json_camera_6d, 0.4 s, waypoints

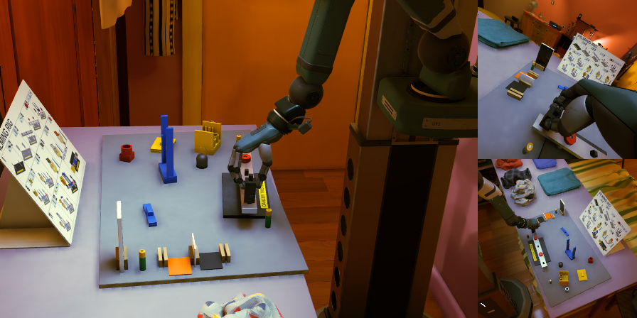R 26 52 1550, -5 97 24, -100 -4 -4, 18, tips 17 30 124, 24 63 125, 7 63 125. Base. Camera 885, 4 -89 -46
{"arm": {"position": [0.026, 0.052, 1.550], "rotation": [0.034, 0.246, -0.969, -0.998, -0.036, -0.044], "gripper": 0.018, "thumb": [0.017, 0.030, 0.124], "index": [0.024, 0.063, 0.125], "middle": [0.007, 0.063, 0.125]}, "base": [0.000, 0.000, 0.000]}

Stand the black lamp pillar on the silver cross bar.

{"arm": {"position": [0.026, 0.062, 1.555], "rotation": [0.034, 0.246, -0.969, -0.998, -0.036, -0.044], "gripper": 0.004, "thumb": [0.019, 0.061, 0.111], "index": [0.021, 0.045, 0.119], "middle": [0.006, 0.049, 0.118]}, "base": [0.000, 0.000, 0.000]}
